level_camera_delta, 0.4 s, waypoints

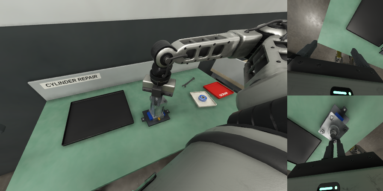R 55 317 275, 0 100 0, 95 0 -30, 12. L -408 222 77, 0 100 0, 84 0 54, 110. Base. Head -33 45. Camera 475, 0 71 71, 100 0 0

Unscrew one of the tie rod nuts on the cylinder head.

R504500501500399500488 L500500500 B500500500 E501500
